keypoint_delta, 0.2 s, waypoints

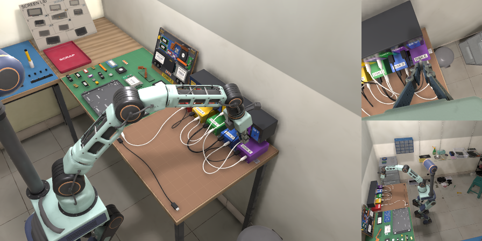R 247 938 876, 29 94 18, 53 0 -85, 10. Base. Camera 1082, -1 69 72, 100 1 0

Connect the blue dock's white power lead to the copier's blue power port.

R524512515502500498495500516 B500500500
